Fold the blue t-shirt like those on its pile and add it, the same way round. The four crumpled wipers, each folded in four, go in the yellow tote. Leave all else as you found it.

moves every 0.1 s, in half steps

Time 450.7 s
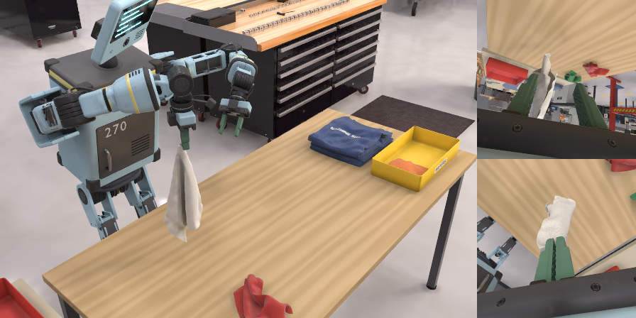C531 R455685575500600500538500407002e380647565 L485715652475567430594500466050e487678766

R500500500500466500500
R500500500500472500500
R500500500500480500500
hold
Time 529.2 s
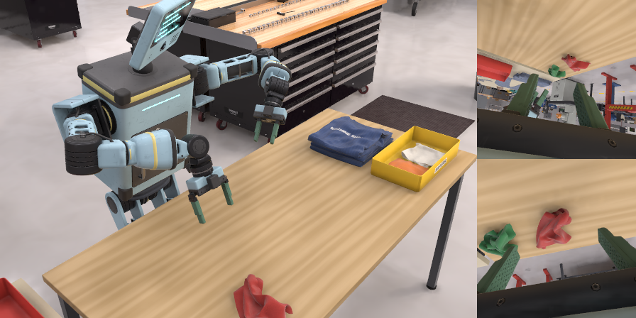C531 R479726546528593475567500575110e393664531 L517715637475567430594500466050e521680751

B503488505
B502490504
B502492503
B502494502
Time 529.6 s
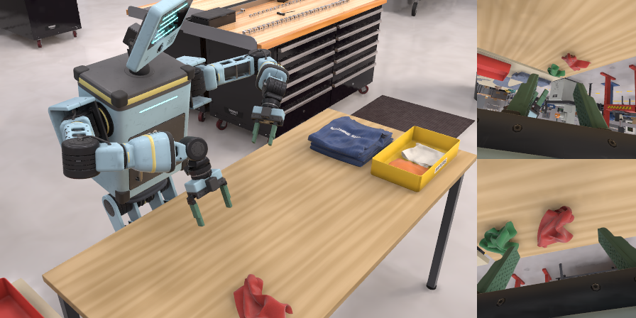C531 R478726544528593475566500575110e393664527 L515715634476567430594500467050e517680748

B501496501
hold
hold
hold
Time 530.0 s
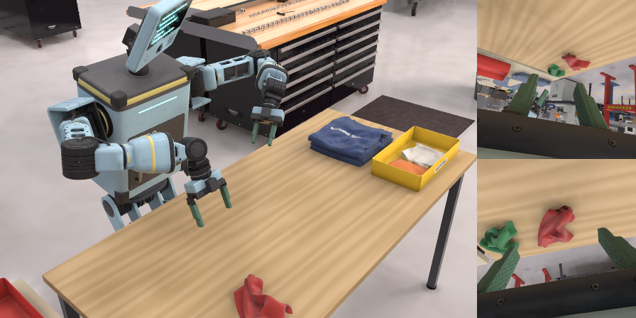C531 R478726543528593475566500575110e392664526 L515715634476567430594500467050e517680748

hold
hold
R501502496502508501460
R502504494504516501460
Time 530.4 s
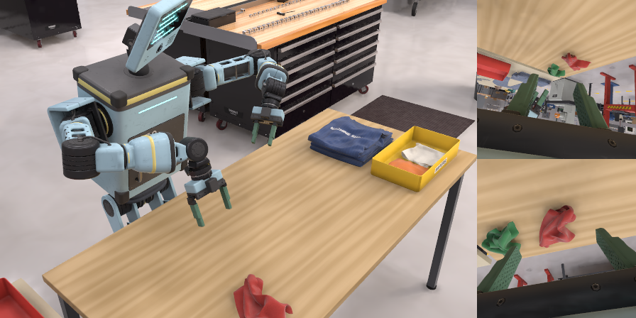C531 R478726542527593475569500573097e393664526 L515715634476567430594500467050e517680748

R505508491504526501460
R506510490506534502460
R506512487507536504462
R506512487507536504500
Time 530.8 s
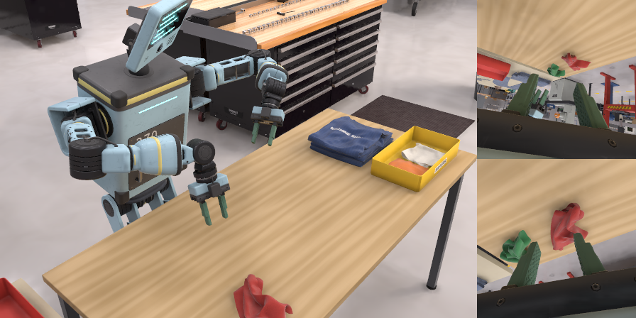C531 R479729540519595474584498554040e397666527 L515715634476567430594500467050e517680748

R506514487506538502500
R508516485506538502500
R506518487507536504500
R506518487507536504500
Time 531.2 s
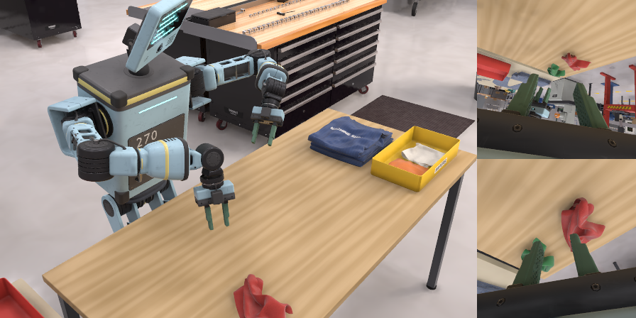C531 R481732537510596475596498528038e401668529 L515715634476567430594500467050e517680748

R506518487506538502500
R506520487507538501500
R508520485507536501500
R508520485506536502500
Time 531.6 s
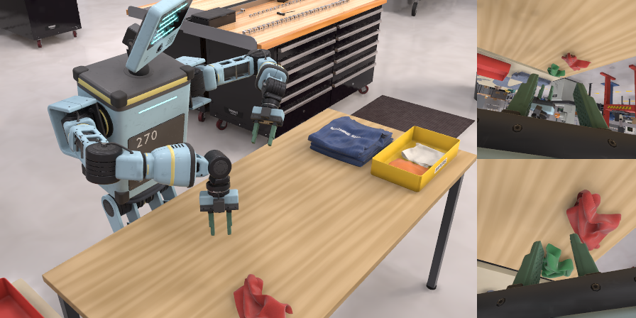C531 R482736534502598479600498501038e406671530 L515715634476567430594500467050e517680748

R506522487507536504500
R508522488506536502500
R509522487506536500500
R508522485504538498500
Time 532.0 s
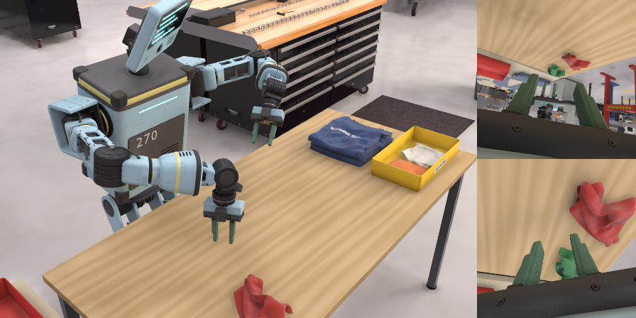C531 R484741531496599484596500473038e410675532 L515715634476567430594500467050e517680748

R508522485504538495500e510510506
R509524487504536495500e509510505
R509526487504536495500
R509530487504538495500
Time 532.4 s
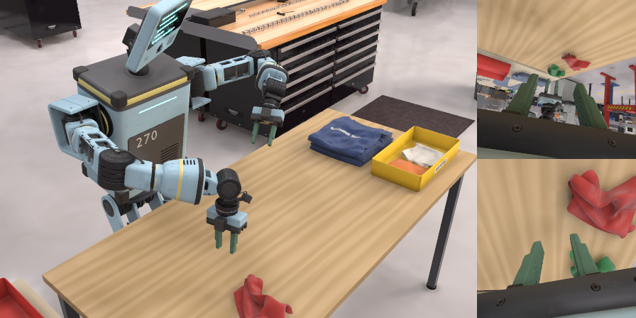C531 R485747528495599489585498448038e412678533 L515715634476567430594500467050e517680748

R509526484504538495500
R508530485503536497500
R509532484503536497500
R510532485504538495500
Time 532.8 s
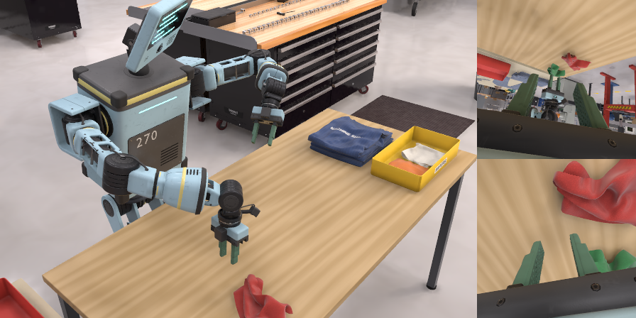C531 R487753525495600493567498426038e414683535 L515715634476567430594500467050e517680748

R510534485504538495500
R509536484504536495500
R509536484502536494500
R509536484504538495500
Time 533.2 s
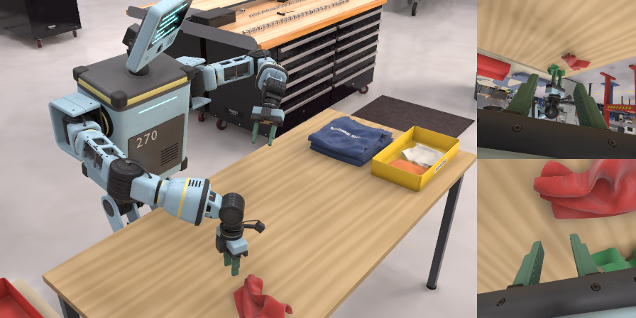C531 R489761521497600497544498410038e416688537 L515715634476567430594500467050e517680748

R510536482504538495500
R510538482503536497500
R509532487503528497500
R506522490501520498500
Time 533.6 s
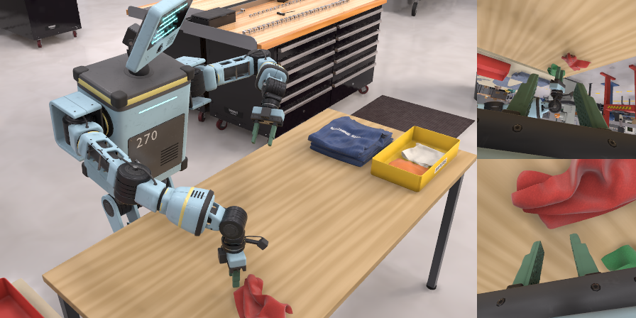C531 R491768518499600500521500402038e420694540 L515715634476567430594500467050e517680748

R502510494500512497500
hold
R498500499500500500500
R500500500
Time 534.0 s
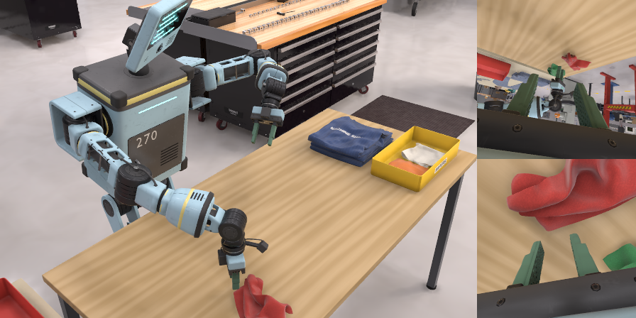C531 R491769517500600500518500402038e420695541 L515715634476567430594500467050e517680748

hold
hold
R502508501
R502518501
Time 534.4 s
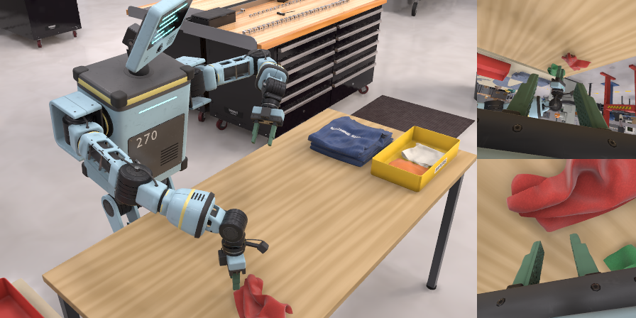C531 R491770518500600500518500402038e420695541 L515715634476567430594500467050e517680748

R503530503500498500500
R504538501
R506542502500498500500
R506538502
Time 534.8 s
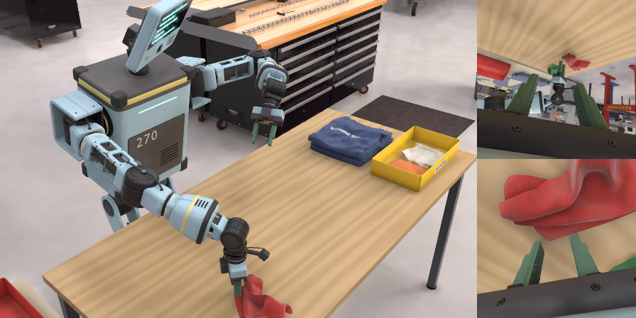C531 R492778518500600500519501402038e423700545 L515715634476567430594500467050e517680748

R506530502498498499500
R503524503
hold
R500504500
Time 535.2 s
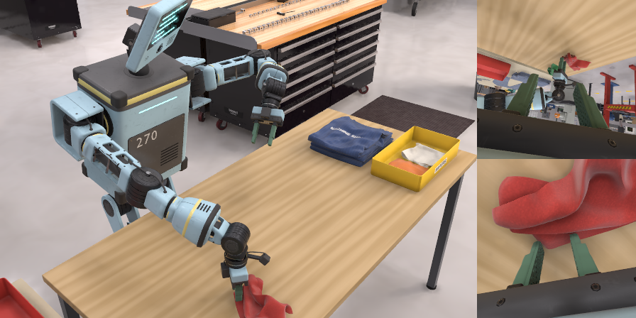C531 R493782518500600500520500402038e425703549 L515715634476567430594500467050e517680748

hold
hold
R500504500
R500508500
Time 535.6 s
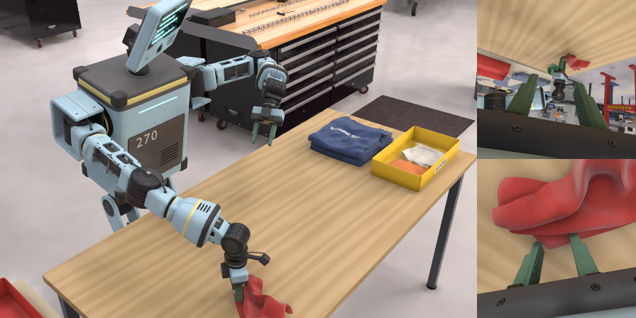C531 R493783518500600500520500402038e426704549 L515715634476567430594500467050e517680748

R502514501
R501516498
R501516498
R501516498
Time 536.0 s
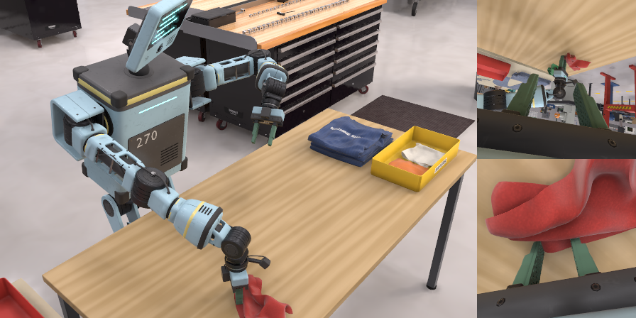C531 R493786518500600500520500402038e428706553 L515715634476567430594500467050e517680748

R499514502e526516547
R497512503502500501500e522514541
Re513510522
hold
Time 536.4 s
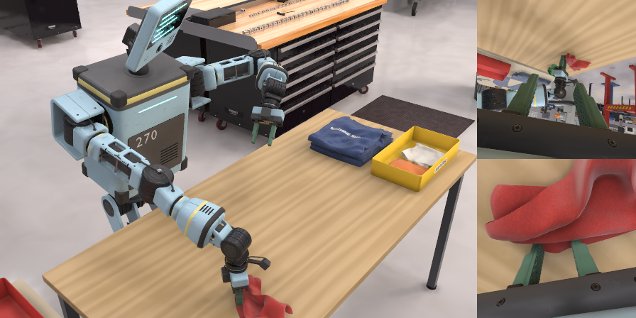C531 R493786518500600500520500402038e432708559 L515715634475567430594500467050e517680748

hold
hold
R497512503500500503497
hold
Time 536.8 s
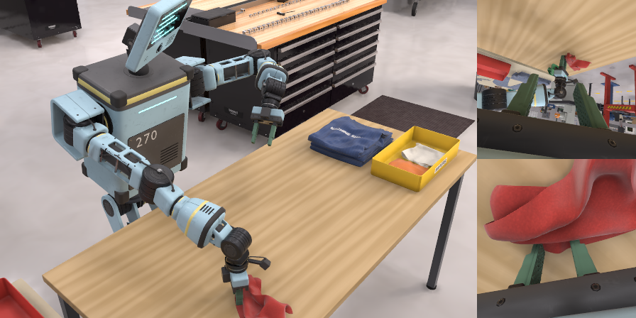C531 R493786518500600500520500402036e432708560 L515715634476567430594500467050e517680748

R497512503502500501497
hold
R496512502502500501497
hold
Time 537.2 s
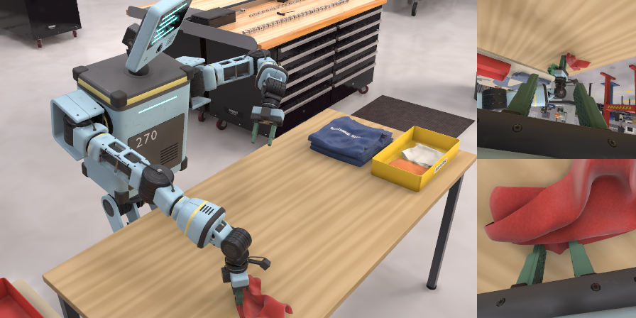C531 R493786518500600500520500402032e432708559 L515715634476567430594500467050e517680748

R496512505502500501497
hold
R496512505502500501497
hold
R496512505500500503497
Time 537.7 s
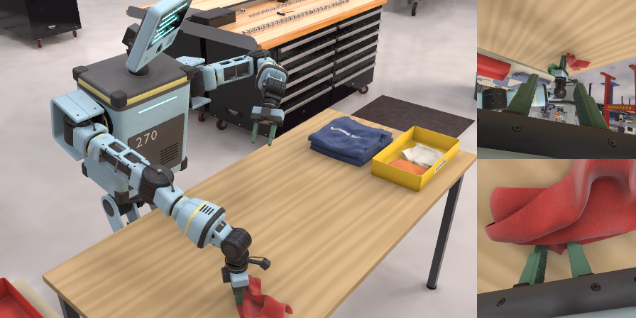C531 R493786518501600500520500402027e432708559 L515715634476567430594500467050e517680748

hold
R495512503502500501497
hold
R495512503502500501497
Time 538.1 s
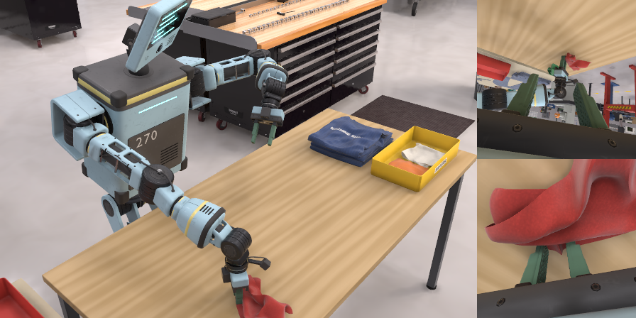C531 R493786518501600500520500402024e432708559 L515715634476567430594500467050e517680748

hold
R496512505500500503497
hold
R496512505502500501497
hold
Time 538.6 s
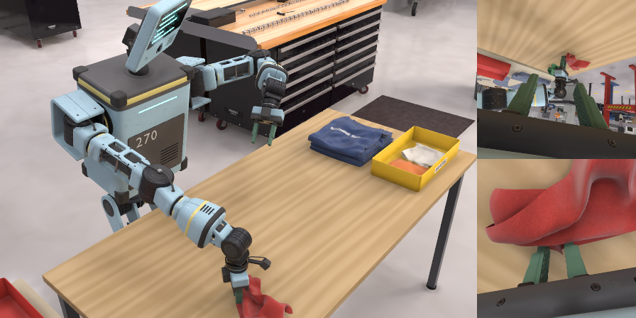C531 R493786518500600500520500402021e432708559 L515715634476567430594500467050e517680748

R495512503502500501497
hold
R495512503500500503497
hold
R495512503502500501497
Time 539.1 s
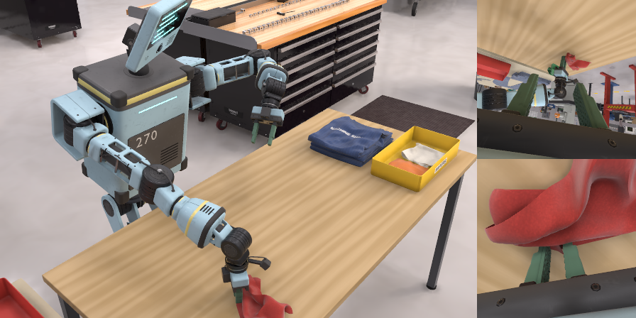C531 R493786518500600500520500402018e432708559 L515715634476567430594500467050e517680748

hold
R495512503502500501492
R495512503500500503492
R495512503500500503495
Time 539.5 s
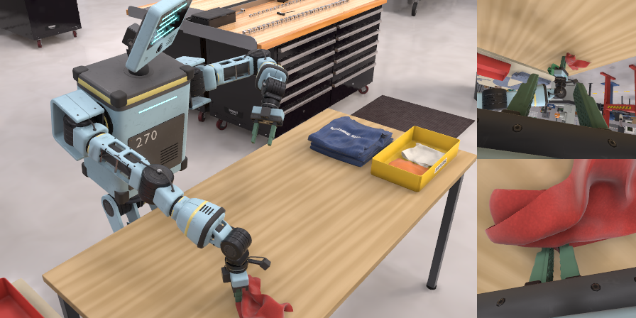C531 R493786518501600500520500402010e432708559 L515715634476567430594500467050e517680748

R495512503500500503495
R496514502
hold
hold
R499502502e484496475
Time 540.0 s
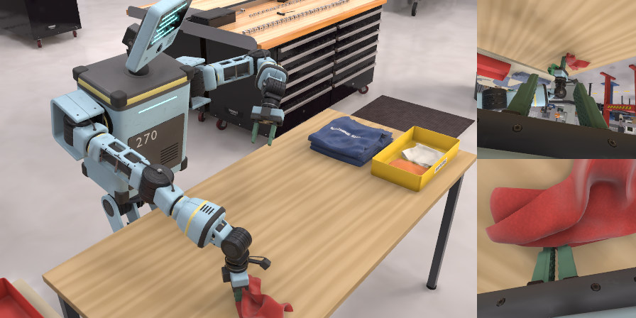C531 R493786518500600500519500402006e432708559 L515715634476567430594500467050e517680748

R499488502502502501500e471482451
R496470502e464468439
R495452503500504500500e465460443
R495446506
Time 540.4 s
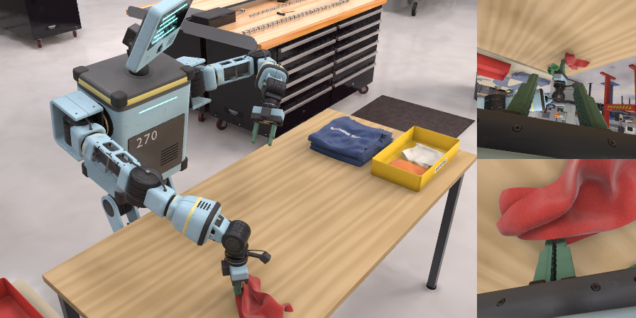C531 R493778519500600500518500402003e425702548 L515715634476567430594499467050e517680748

R496446510500504500500
R496446510
R496446507502504501500
R496446507
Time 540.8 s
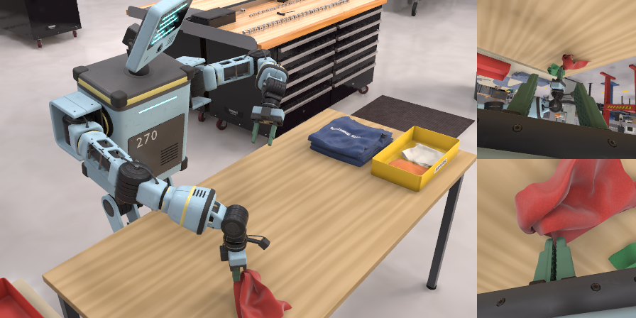C531 R492766520500600500515500401003e420694541 L515715634476567430594500467050e517680748

R498446509500502500500
R496442510500506500500
R498436511502510501500
R497430513500512503500
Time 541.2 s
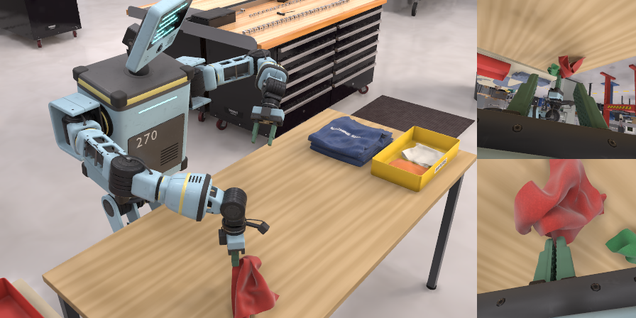C531 R492753523500600500510500400003e417686538 L515715634476567430594500467050e517680748

R497428516499512502500
R497426516500512500500
R497426516500512500500
R497426516502512501500
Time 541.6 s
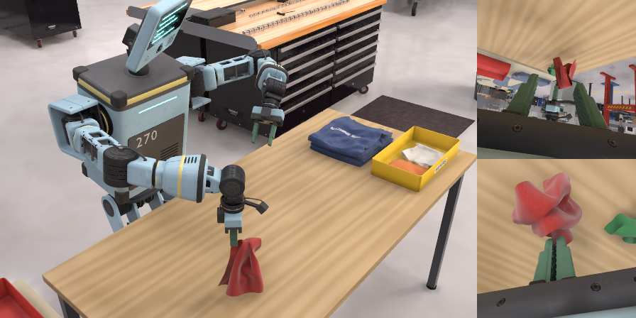C531 R491737526500600499501499400003e415677536 L515715634476567430594500467050e517680748

R498426517502512501500
R498426517500512500500
R497426519500512500500
R496426520500512500500
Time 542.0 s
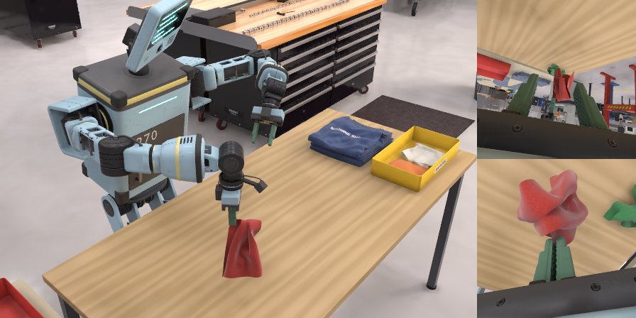C531 R491720530500600500492500400003e414669536 L515715634476567430594500467050e517680748

R497428521500512500500
R496428523500516500500
R495430527502520501500
R495430530500526503500
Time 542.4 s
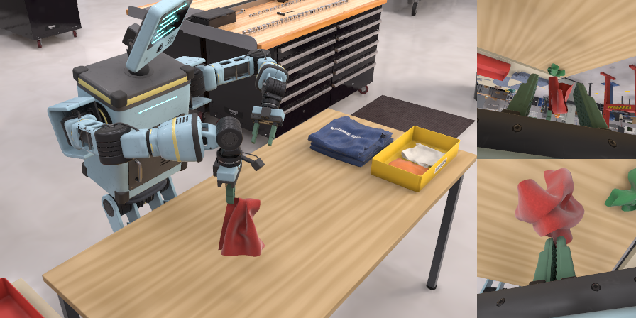C531 R490705536500600500479500402003e413661537 L515715634476567430594500467050e517680748

R495432533499532502500
R495436533500536500500
R495442533500536500500
R494452532499536502500e497464516
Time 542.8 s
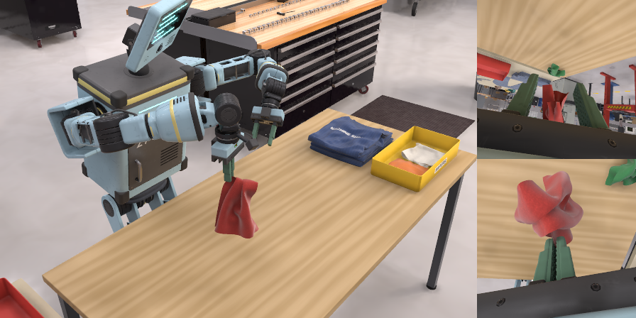C531 R489691543500600500454500411003e413653540 L515715634476567430594500467050e517680748

R494460532500536500500
R493474529500534500500
R495488527500534500500
R496496526500536500500
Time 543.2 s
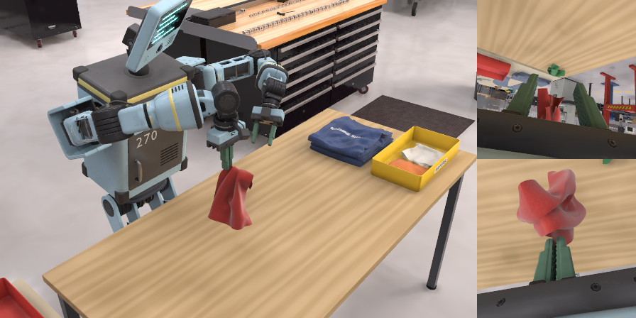C531 R487687549500600500432500426003e412648542 L515715634476567430594500467050e517680748

R496500526500536500500
R494500524502536501500
R494500522502534501500
R495500517499528502500
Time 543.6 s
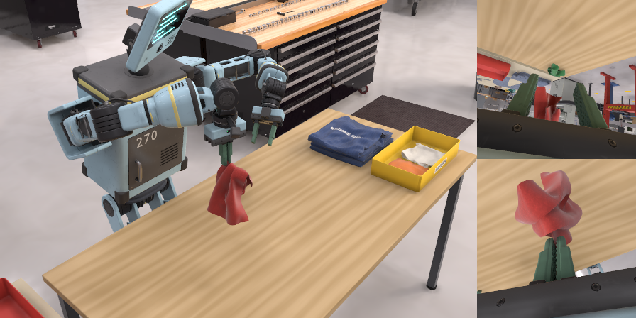C531 R486686554500600501416500446003e412646543 L515715634476567430594500467050e517680748

R498502511499520502500
R500500506500510500500
hold
hold
